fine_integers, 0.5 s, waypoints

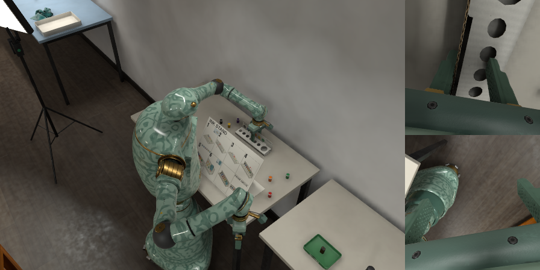R 352 -448 322, 0 0 -100, 0 -100 0, 110. L 447 370 34, -3 -5 -100, -71 -70 6, 38. Base. Camera 323 -1167 1541, -9 71 -70, 99 10 -3
35227,-44795,32227,31406,6,9,11000,44711,37029,3375,28421,-11967,-187,3773,0,0,0

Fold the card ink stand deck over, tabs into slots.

35281,-44762,32218,31404,5,9,11000,44714,37056,3131,28411,-11976,-182,3473,2,2,2
